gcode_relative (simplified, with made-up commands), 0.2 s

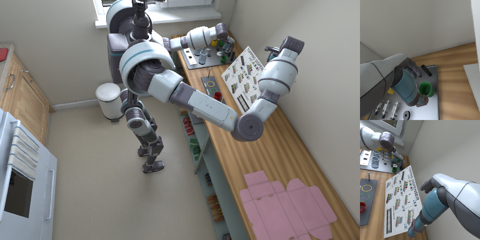R 724 -194 1229, 1 -1 -100, 64 77 0, 119, tips 21 -14 152, 30 130 154, 6 130 155. L 772 299 957, -1 -1 -100, -92 -40 1, 68, tips 21 -14 153, 30 -102 155, 5 -102 154. Base. Camera -134 -870 2012, 24 51 -83, 94 -34 7

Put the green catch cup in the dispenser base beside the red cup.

T2 G91 G1 X1.6 Y2.2 Z-16.8 A0.0 B0.0 C2.2 S67.9
